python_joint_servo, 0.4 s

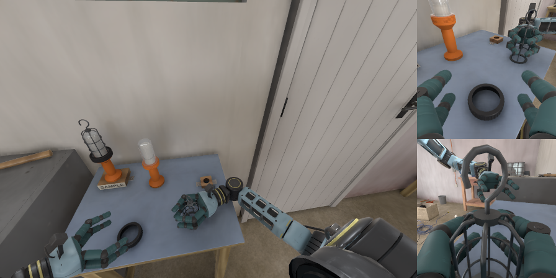R joints 0 28 -14 94 119 -76 -4, 392 -76 69, -1 100 1, 100 1 0, 15, tips 18 -12 131, 19 19 131, -19 15 131, -19 -17 131. L joints 16 67 -44 116 128 -28 12, 434 109 83, 33 -88 -34, -94 -35 0, 93, tips 19 55 131, 19 -55 131, -19 -54 132, -19 54 131. Torso joints 647. Base. Camera 128 -41 580, 70 -38 -61, -48 -88 0
right.servo_j([-0.003, 0.496, -0.251, 1.644, 2.070, -1.321, -0.064])
right.gripper.move(0.015)
right.move_thumb(0.018, -0.012, 0.131)
right.move_index(0.019, 0.019, 0.131)
right.move_middle(-0.019, 0.015, 0.131)
right.move_ring(-0.019, -0.017, 0.131)
left.servo_j([0.275, 1.162, -0.769, 2.019, 2.229, -0.492, 0.206])
left.gripper.move(0.093)
left.move_thumb(0.019, 0.055, 0.131)
left.move_index(0.019, -0.055, 0.131)
left.move_middle(-0.019, -0.054, 0.132)
left.move_ring(-0.019, 0.054, 0.131)
torso.move(0.647)
base.move(0.000, 0.000, 0.000)

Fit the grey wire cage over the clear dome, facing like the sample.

right.gripper.move(0.007)
right.move_index(0.019, 0.012, 0.131)
right.move_middle(-0.019, 0.014, 0.131)
right.move_ring(-0.019, -0.009, 0.131)
left.move_thumb(0.019, 0.055, 0.130)
left.move_index(0.019, -0.055, 0.130)
left.move_middle(-0.019, -0.055, 0.131)
left.move_ring(-0.019, 0.055, 0.131)
